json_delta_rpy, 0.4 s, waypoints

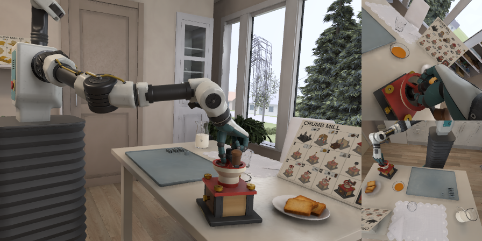R 408 -722 930, 0 0 -100, 100 -6 0, 26, tips 15 25 125, 24 67 126, 6 66 126, -10 41 66, -21 40 59. Base. Camera -200 -1233 1143, 62 78 -12, 78 -62 3

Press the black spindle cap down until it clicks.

{"arm": {"position": {"x": -0.3, "y": -0.2, "z": -0.4}, "rotation": {"roll": 0.0, "pitch": -0.2, "yaw": 0.0}, "grip": 0.14, "thumb": {"thumb_x": 0.1, "thumb_y": 7.7, "thumb_z": 0.0}, "index": {"index_x": 0.0, "index_y": -9.4, "index_z": 0.0}, "middle": {"middle_x": 0.0, "middle_y": -2.4, "middle_z": 0.1}, "ring": {"ring_x": 0.0, "ring_y": 0.0, "ring_z": 0.1}, "little": {"little_x": 0.3, "little_y": 0.0, "little_z": 0.0}}, "base": {"forward": 0.1, "left": 0.0, "turn_left": 0.0}}
